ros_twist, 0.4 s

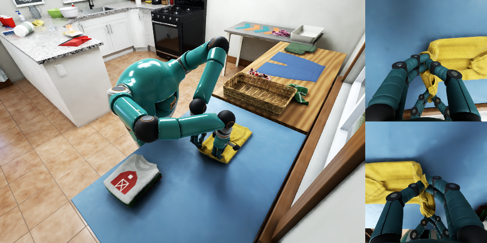R 547 -42 877, -3 4 -100, 3 -100 -4, 0, tips 0 -11 145, 12 3 147, -12 4 146. L 430 -49 877, 3 5 -100, 7 100 5, 0, tips 0 6 146, 12 -2 146, -12 -4 147. Base. Camera 799 -546 1574, -52 54 -66, 74 68 -3

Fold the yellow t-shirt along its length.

right_twist: {linear: {x: -0.001, y: 0.020, z: 0.020}, angular: {x: -0.03, y: 0.00, z: -0.01}}
right_gripper: {position: 0.000}
right_thumb: {thumb_x: 0.000, thumb_y: 0.000, thumb_z: 0.000}
right_index: {index_x: 0.000, index_y: 0.000, index_z: 0.000}
right_middle: {middle_x: 0.000, middle_y: 0.000, middle_z: 0.000}
left_twist: {linear: {x: -0.002, y: 0.018, z: 0.019}, angular: {x: -0.01, y: 0.00, z: 0.00}}
left_gripper: {position: 0.000}
left_thumb: {thumb_x: 0.000, thumb_y: 0.000, thumb_z: 0.000}
left_index: {index_x: 0.000, index_y: 0.000, index_z: 0.000}
left_middle: {middle_x: 0.000, middle_y: 0.000, middle_z: 0.000}
cmd_vel: {linear: {x: 0.000, y: 0.000}, angular: {z: 0.000}}
